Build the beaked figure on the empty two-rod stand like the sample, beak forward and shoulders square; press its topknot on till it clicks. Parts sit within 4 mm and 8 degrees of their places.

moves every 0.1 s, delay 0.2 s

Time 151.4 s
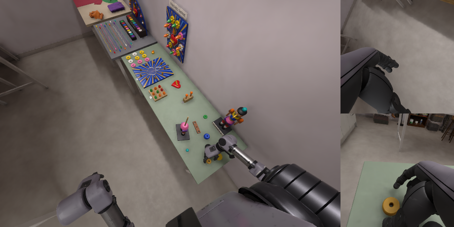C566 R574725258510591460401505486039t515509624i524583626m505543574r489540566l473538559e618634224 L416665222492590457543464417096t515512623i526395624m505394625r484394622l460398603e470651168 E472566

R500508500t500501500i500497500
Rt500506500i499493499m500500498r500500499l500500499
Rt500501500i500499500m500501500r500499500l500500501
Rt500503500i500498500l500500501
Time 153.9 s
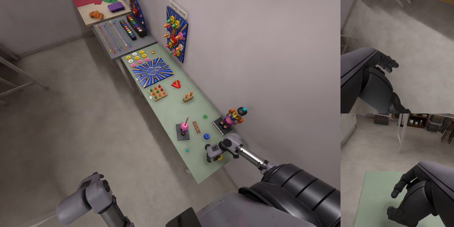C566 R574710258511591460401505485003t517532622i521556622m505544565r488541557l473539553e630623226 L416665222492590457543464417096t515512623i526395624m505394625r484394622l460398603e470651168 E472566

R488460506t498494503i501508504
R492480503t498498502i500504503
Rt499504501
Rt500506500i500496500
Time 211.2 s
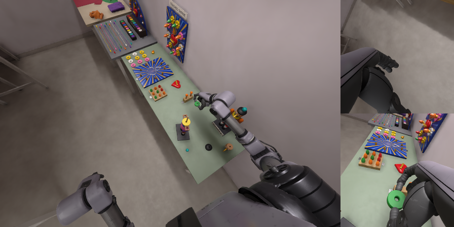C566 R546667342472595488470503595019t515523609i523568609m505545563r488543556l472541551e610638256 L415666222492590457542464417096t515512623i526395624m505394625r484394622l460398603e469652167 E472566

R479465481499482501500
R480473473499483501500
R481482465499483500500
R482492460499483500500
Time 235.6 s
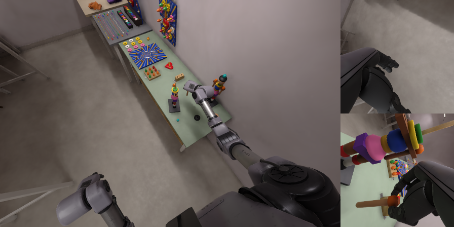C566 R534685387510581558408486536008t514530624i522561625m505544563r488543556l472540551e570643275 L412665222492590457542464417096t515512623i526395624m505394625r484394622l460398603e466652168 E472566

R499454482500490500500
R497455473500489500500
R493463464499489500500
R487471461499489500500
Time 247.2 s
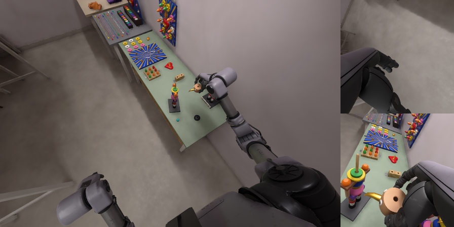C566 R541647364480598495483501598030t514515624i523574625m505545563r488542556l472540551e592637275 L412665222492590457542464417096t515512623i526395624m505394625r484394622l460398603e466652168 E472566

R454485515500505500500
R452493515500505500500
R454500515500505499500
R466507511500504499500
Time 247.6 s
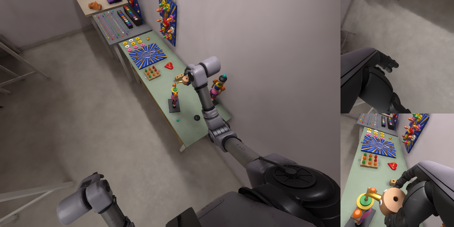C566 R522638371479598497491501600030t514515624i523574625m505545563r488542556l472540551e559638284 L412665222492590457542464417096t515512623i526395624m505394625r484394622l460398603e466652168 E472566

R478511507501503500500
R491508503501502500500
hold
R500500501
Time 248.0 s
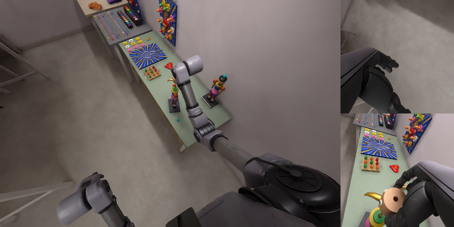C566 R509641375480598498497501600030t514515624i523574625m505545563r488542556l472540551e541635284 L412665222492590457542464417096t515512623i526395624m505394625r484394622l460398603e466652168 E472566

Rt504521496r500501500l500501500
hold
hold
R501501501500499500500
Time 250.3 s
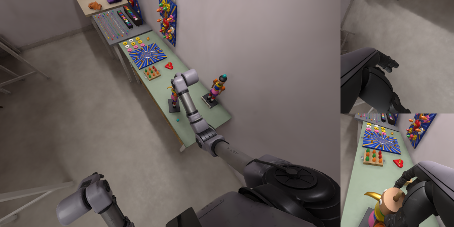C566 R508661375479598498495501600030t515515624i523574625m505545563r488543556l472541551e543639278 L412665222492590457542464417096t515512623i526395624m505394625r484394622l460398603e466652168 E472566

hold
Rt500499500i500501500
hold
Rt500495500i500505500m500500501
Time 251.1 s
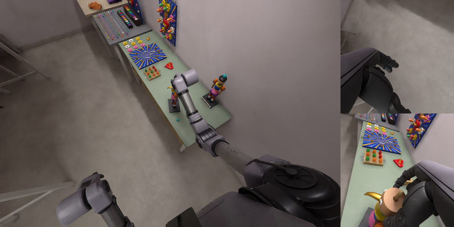C566 R508661375479598498495501600040t515508624i524581626m505545564r488542557l472540552e543639278 L412665222492590457542464417096t515512623i526395624m505394625r484394622l460398603e466652168 E472566

R520505495500501498500t500501500m500499505l500499504
R523518488500503497500m500499504l500499503
R526527483501504495500r500500501l500499502
R527533479501504494500
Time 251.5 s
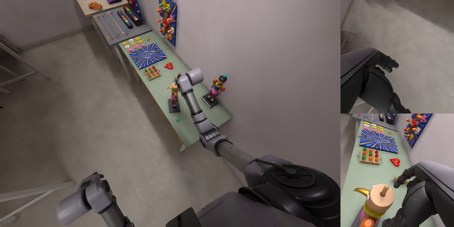C566 R516660375481598498496501600043t515506624i524586626m505544572r489540565l473538558e549641278 L412665222492590457542464417096t515512623i526395624m505394625r484394622l460398603e466652167 E472566

R527536478500504493500
R527537478500504493500
R526538478501505493500
R526539478501505494500
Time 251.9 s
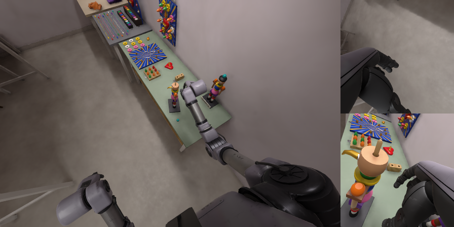C566 R528673366489599500502500600043t515507624i524586626m505543574r489540566l473537560e557647267 L412665222492590457542464417096t515512623i526395624m505394625r484394622l460398603e466652168 E472566

R525539478500504494500
R525537479500502496500
R525538479
R526538478
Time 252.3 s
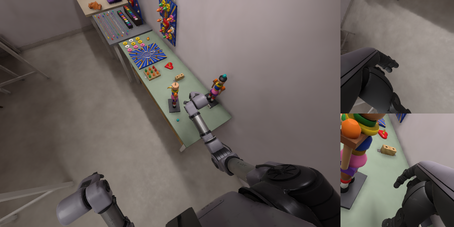C566 R540690357499600501509499600043t515507624i524586626m505543574r489540566l473537560e564651255 L412665222492590457542464417096t515512623i526395624m505394625r484394622l460398603e466652168 E472566

R526539478
R524537479
R522534480
R517527484
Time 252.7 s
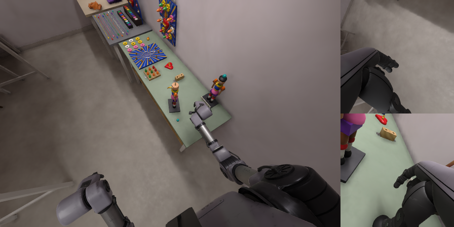C566 R551707347500600501509499600043t515507624i524586626m505543574r489540566l473537560e574652245 L412665222492590457542464417096t515512623i526395624m505394625r484394622l460398603e466652168 E472566

R512520489
R507510495
hold
R500500500
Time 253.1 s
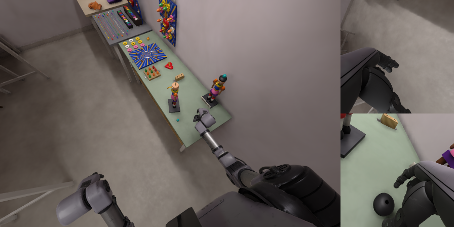C566 R558719340500600501509499600043t515507624i524586626m505543574r489540566l473537560e579651239 L412665222492590457542464417096t515512623i526395624m505394625r484394622l460398603e466652168 E472566

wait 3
Ri500501500
Rt500496501i501506501
Rt500489500i501513500
Rt500484499i501516499
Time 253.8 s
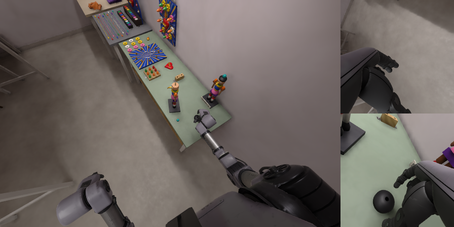C566 R559720340500600501509499600043t515507624i524586626m505543574r489540566l473537560e580651239 L412665222492590457542464417096t515512623i526395624m505394625r484394622l460398603e466652168 E472566

Rt500486498i501512498
hold
hold
hold
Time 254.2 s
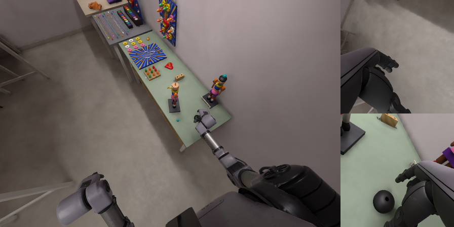C566 R559720340500600501509499600067t515491624i526603625m505543574r489540566l473537560e580651239 L412665222492590457542464417096t515512623i526395624m505394625r484394622l460398603e466652168 E472566

hold
R500502504t500505501i499496501
R500505508t500508501i499491501
R500506509t500511501i499489501
R500507507t500510500i499489500
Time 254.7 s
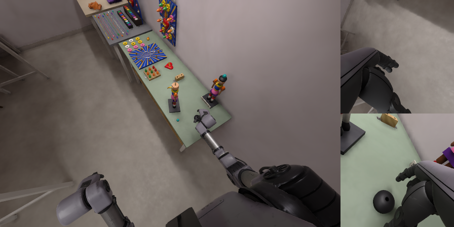C566 R559720340500600501509499600069t515489623i526604625m505543574r489540566l473537560e580651240 L412665222492590457542464417096t515512623i526395624m505394625r484394622l460398603e466652168 E472566

R500509504t500510496i499490495
R499510503t500509495i499495498
R500511501t500502500i500498500m500500499l500500499
R500510500t500500498i500499497m500501500l500501500
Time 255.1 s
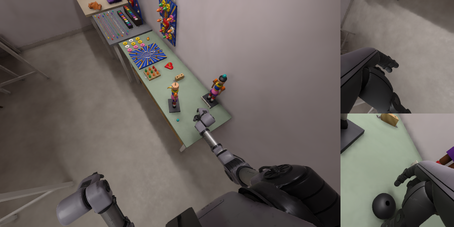C566 R559723344500600501509499600048t515503624i524588625m505543574r489540566l473537560e578651243 L412665222492590457542464417096t515512623i526395624m505394625r484394622l460398603e466652168 E472566

R500510500t500501499i500499499l500501500
R500510500t500501499m500500499r500500499
R500510500t500502497i500499497m500499500r500500501l500499500
R500510499t500500499i500498499r500501500
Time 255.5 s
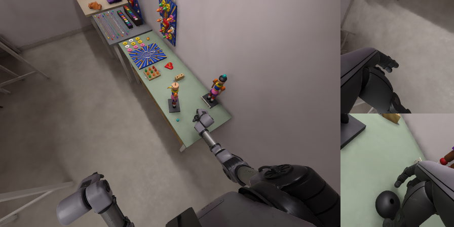C566 R559728344500600501509499600042t515507621i524585621m505544574r489540566l473538559e576652245 L412665222492590457542464417096t515512623i526395624m505394625r484394622l460398603e466652168 E472566

R500506500t500499500i500499500m500500499l500500499
R500502500t500500499i500500499m500501500r500500501l500500501
Rt500501500i500499499r500499500l500500499
Rm500500499r500500499
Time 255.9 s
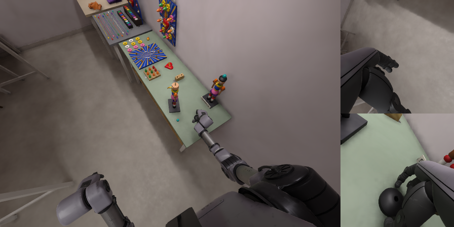C566 R559731344500600501509499600041t515508619i524585621m505543574r489541566l473537559e574652246 L412665222492590457542464417096t515512623i526395624m505394625r484394622l460398603e466652168 E472566

R500502499500500500500t500502500i500498500m500500499
R500504499t501506499i500494499m500500498r500500497l500501498
R500507499t501508500i500492499m500500497r500500497l500500497
R500509500t501508500m500500497r500500497
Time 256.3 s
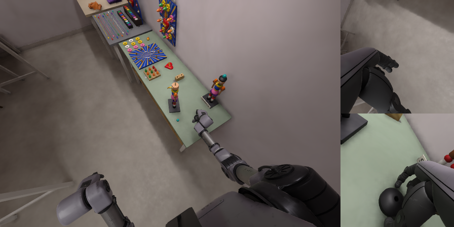C566 R559731344500600501509499600040t515509619i524583620m505544573r489540565l473537558e574652246 L412665222492590457542464417096t515512623i526395624m505394625r484394622l460398603e466652168 E472566

R500510499t501507500i500497499m500500497r500500497l500500498
R501510498t501507500m500500497r500500497l500500498
R501510497t501507500m500500497l500501498
Rt501507500i500500499m500500497r500501497l500501498
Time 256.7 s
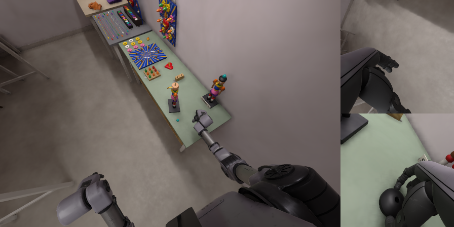C566 R565736346499600500510500600034t515511617i523576618m505544569r489540561l473538555e579655249 L417669226491590457541464416096t515512623i526395624m505394625r484394622l460398603e471656170 E472566

Ri500500499m500500497l500501498
R501508496t501506500m500500497r500501498l500501498
Rt501506500i500499499r500501498
R501507497
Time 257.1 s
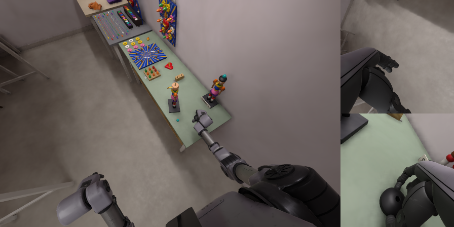C566 R559732344499600500509500600033t515512615i523576617m505544565r488541558l473539553e574652247 L412666222492590457542464417096t515512623i526395624m505394625r484394622l460398603e466652167 E472566

R501504497t501506499i500498498m500501499r500501499l500501499
R500495498501499499500
R497482500501496499500i500497498
R492466505501491500500t500504499
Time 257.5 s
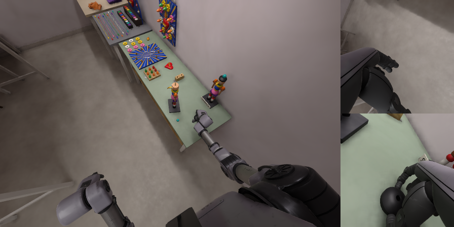C566 R559732344499600500509500600032t515513614i523576616m505544563r488542556l472540551e574652247 L412665222492590457542464417096t515512623i526395624m505394625r484394622l460398603e466652168 E472566

R488456509500486500500
R484452511500483500500i500496499
R481449512500481500500
R481449512500481500500
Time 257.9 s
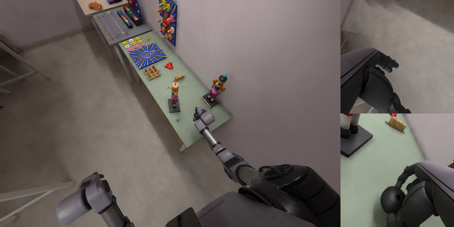C566 R556720346500600501496499600031t515515614i524577614m505545563r488543556l472540551e578651245 L412665222492590457542464417096t515512623i526395624m505394625r484394622l460398603e466652168 E472566

R481451512499482500500
R480450513499481500500
R479450514500481501500
R479451514500482501500
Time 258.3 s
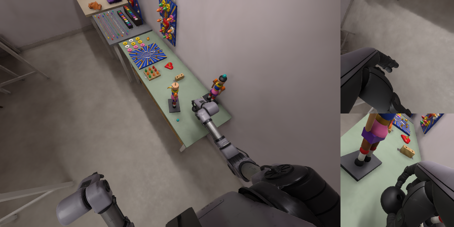C566 R548698351500600501469499595031t515515614i523577614m505545563r488543556l472540551e582649251 L412665222492590457542464417096t515512623i526395624m505394625r484394622l460398603e466652168 E472566

R478451514499482500500
R477451515499482500500
R477452516500482501500
R476454516500481501500
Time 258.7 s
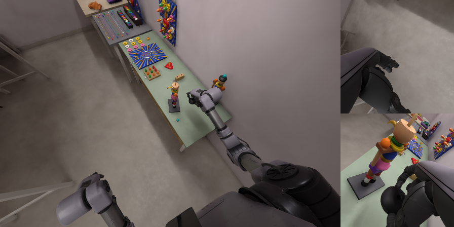C566 R538676357500600501444499583031t515515614i523577614m505545563r488543556l472540551e582646263 L412665222492590457542464417096t515512623i526395624m505394625r484394622l460398603e466652168 E472566

R474455517500481500500
R470458519500482500500
R467464521499483500500
R464478522499483500500
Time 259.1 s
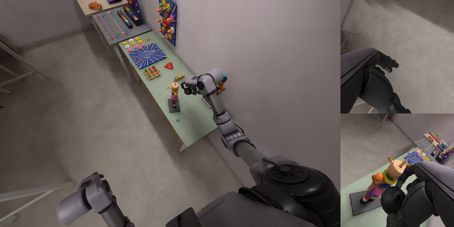C566 R528656364499600501423499563031t515515614i523577614m505545563r488543556l472540551e574640280 L412665222492590457542464417096t515512623i526395624m505394625r484394622l460398603e466652168 E472566

R465491522500485500500
R472504516500488501500
R482510511501492500500
R491509505501496500500
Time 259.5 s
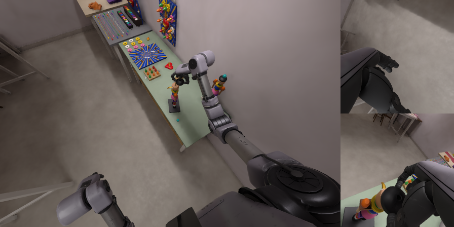C566 R513646373499600500409500542031t515515614i523577614m505545563r488543556l472540551e556629294 L412665222492590457542464417096t515512623i526395624m505394625r484394622l460398603e466652168 E472566

R497503502
hold
R501500500500500500500
hold
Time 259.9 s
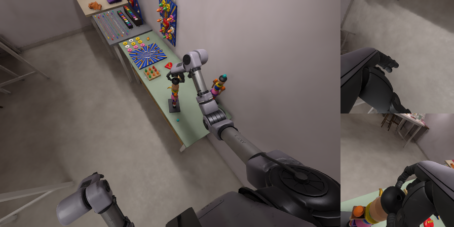C566 R507649376499600500406499535031t515515614i523577614m505545563r488543556l472540551e551626297 L412665222492590457542464417096t515512623i526395624m505394625r484394622l460398603e466652168 E472566

R500502500
R500504500
R500505500
R500505500
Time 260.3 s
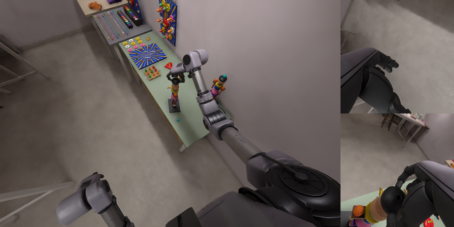C566 R508649376499600500406499535031t515515614i523577614m505545563r488543556l472540551e551626297 L412665222492590457542464417096t515512623i526395624m505394625r484394622l460398603e466652168 E472566

R500505500
R500505500
R500505500
R500505500
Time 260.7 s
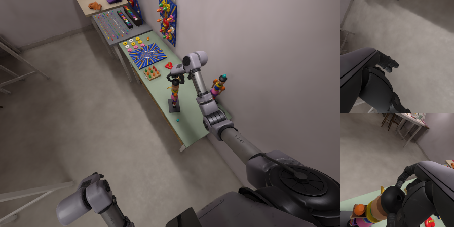C566 R508651376499600500406499535031t515515614i523577614m505545563r488543556l472540551e551627296 L412665222492590457542464417096t515512623i526395624m505394625r484394622l460398603e466652168 E472566

R500505500
R500505500
R500505500
R500504500
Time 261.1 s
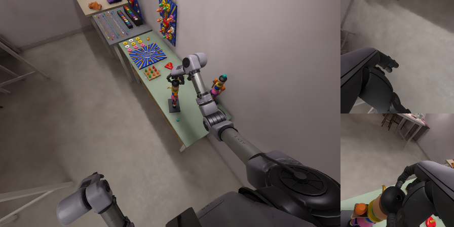C566 R508654376499600500406499535031t515515614i523577614m505545563r488543556l472540551e551627296 L412665222492590457542464417096t515512623i526395624m505394625r484394622l460398603e466652168 E472566

R500505500
R500505500
R500505500
R500505500
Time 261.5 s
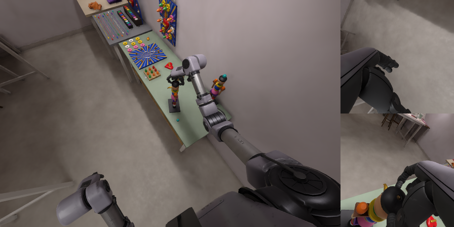C566 R508656376499600500406499535031t515515614i523577614m505545563r488543556l472540551e551628295 L412665222492590457542464417096t515512623i526395624m505394625r484394622l460398603e466652168 E472566

hold
hold
hold
hold
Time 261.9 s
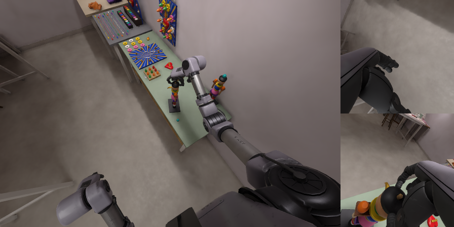C566 R508657376499600500406499535031t515515614i523577614m505545563r488543556l472540551e551628295 L412665222492590457542464417096t515512623i526395624m505394625r484394622l460398603e466652168 E472566

Rt501504499i500497499
Rt501502500i500499500
R499498500t500500501i500500501
R500495500t500499501i500500501
R500495500t500499502i500500502
R500496499t500499502i500501502
R498492492t500498503i500501503
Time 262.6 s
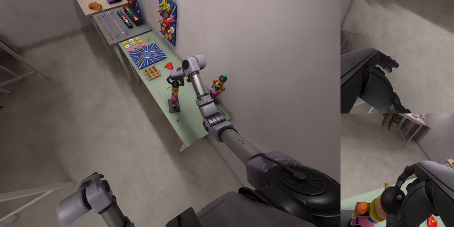C566 R507656376499600500406499535033t515514614i524578615m505545563r488543556l472540551e551628295 L412665222492590457542464417096t515512623i526395624m505394625r484394622l460398603e466652168 E472566

R497487483i500502502m500499503r500499502l500499502
R499485472500503500500t500498501i500503501m500499507r500499505l501498505
R502487463499506500500t500498500i500503500m500498507r500499505l501498506
R507493460498507501500i500503500m500500506r500499506l500499505
